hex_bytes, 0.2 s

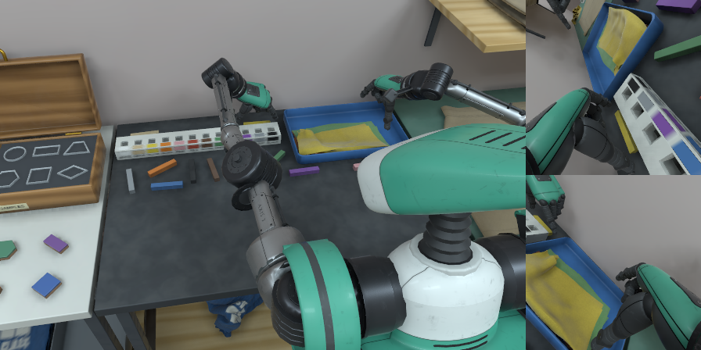R 305 674 905, -10 98 20, -43 -22 88, 72, tips 15 -12 123, 15 106 124, 6 43 74, -10 40 66, -21 39 60. L -12 755 971, -5 94 35, -99 -1 -12, 67, tips 15 9 124, 15 -103 125, 6 -43 75, -10 -40 66, -21 -39 60. Base. Camera 1593, 1 72 70, 100 -1 0

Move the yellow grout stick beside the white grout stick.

80080080080080080041D80080080080080080080080080080080080080080080081D8028538008008004F1800800800800800800800800800800800800800800800800800800
